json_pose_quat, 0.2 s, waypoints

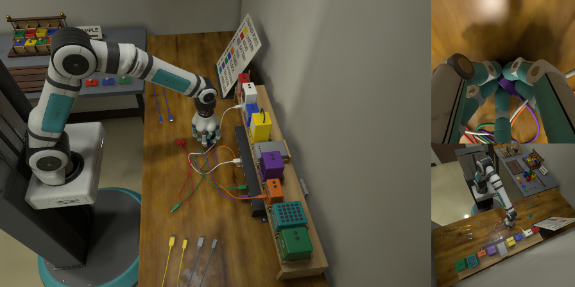R 571 128 15, 0 -1 -100, 38 -92 1, 23, tips 0 -16 146, 13 -4 147, 13 17 147, -13 16 147, -12 -4 147. Base. Camera 507 -609 906, 9 62 -78, 99 -13 1
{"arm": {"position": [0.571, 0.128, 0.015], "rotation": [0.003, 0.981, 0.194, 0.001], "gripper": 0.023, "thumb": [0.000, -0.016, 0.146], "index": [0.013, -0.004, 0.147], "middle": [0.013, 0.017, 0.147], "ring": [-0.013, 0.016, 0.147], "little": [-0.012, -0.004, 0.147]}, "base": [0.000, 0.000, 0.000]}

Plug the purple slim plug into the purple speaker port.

{"arm": {"gripper": 0.002, "thumb": [0.000, -0.012, 0.143], "index": [0.004, -0.001, 0.142], "middle": [0.008, 0.011, 0.143], "ring": [-0.007, 0.010, 0.143], "little": [-0.006, -0.002, 0.142]}}
